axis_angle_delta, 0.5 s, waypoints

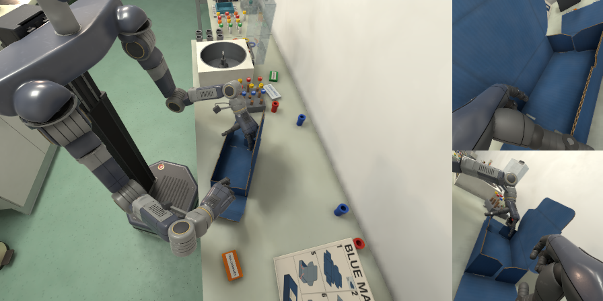R 511 -188 132, 15 44 -89, 28 84 46, 27, tips 16 18 107, 16 76 108, 7 44 74, -10 40 66, -21 39 60. L 523 122 46, 2 -11 -99, -79 61 -9, 82, tips 78 27 98, 21 -98 125, 6 -43 72, -10 -40 66, -21 -39 60. Base. Camera 604 -476 838, -15 55 -82, 97 26 0

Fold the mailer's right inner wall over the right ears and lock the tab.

right position: -1.2 -9.5 1.0; rotation: 0.21 -0.04 -0.98 10.4; gripper: 2.7; thumb: 0.0 -0.1 0.0; index: 0.0 0.0 0.0; middle: 0.0 0.0 0.0; ring: 0.0 0.0 0.0; little: 0.0 0.0 0.0
left position: -0.1 -0.2 -1.2; rotation: 0.58 0.46 0.67 0.8; gripper: 7.9; thumb: -0.2 -0.3 0.3; index: 0.0 0.0 0.0; middle: 0.0 0.0 0.2; ring: 0.0 0.0 0.0; little: 0.0 0.0 0.0
base: 0.0 0.0 0.0
